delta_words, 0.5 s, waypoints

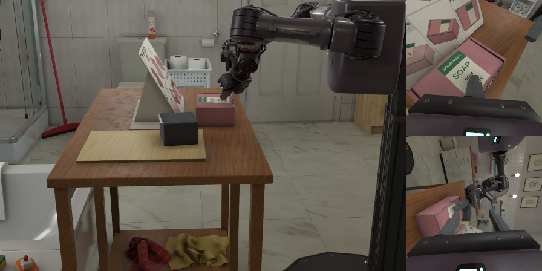R 114 375 1981, -1 11 -99, 0 -99 -11, 70. L 76 471 1849, -38 74 56, 82 0 57, 0. Base. Camera 1356, 0 32 95, 100 0 0

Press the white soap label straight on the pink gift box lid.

R left 1 down 1 away 1 L right 7 up 37 near 21 tipnear 1 open 40 B500500500
